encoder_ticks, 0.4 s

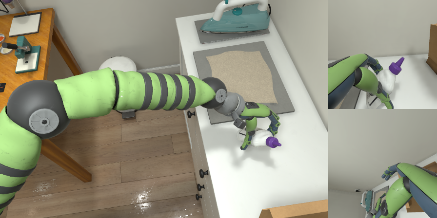R joints 6 -14 -4 139 -41 -18 113, 554 -267 416, 67 72 -16, 65 -68 -34, 118, tips 15 -28 141, 23 110 144, 6 110 144. L joints -12 63 9 68 10 21 -20, 769 -114 103, -15 -37 -92, -88 47 -5, 70, tips 13 6 145, 23 -79 144, 6 -81 144. Torso joints 462. Camera 402 -116 825, 35 35 -87, 61 -79 -8
2119,1893,2006,3633,1586,1847,3334,118,15,-28,141,23,110,144,6,110,144,1917,2765,2150,2819,2158,2287,1826,70,13,6,145,23,-79,144,6,-81,144,462

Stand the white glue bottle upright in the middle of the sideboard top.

2119,1893,2006,3633,1586,1847,3334,118,15,-28,141,23,110,144,6,110,144,2020,2840,2303,2754,2251,2303,1809,55,14,-22,149,21,-57,139,6,-65,140,462
